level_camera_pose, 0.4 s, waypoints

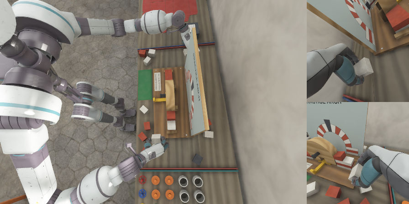R -81 857 31, -2 87 49, 100 0 4, 49, tips 21 22 153, 30 91 155, 5 92 154. L 184 926 697, 31 95 7, -43 7 90, 51, tips 22 -21 153, 29 -90 155, 6 -95 155. Base. Camera 1024, -11 95 30, 99 11 0
R480714258498587549600500504049t500500500i500500500m500500500 L546732424531595507457507590051t500500500i500500500m500500500 B500500500

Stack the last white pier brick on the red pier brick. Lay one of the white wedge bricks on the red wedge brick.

R495709278498564577600499503034t503519497i500487498m500494499 L522723427530594515430511571036t501481497i500512498m500507499
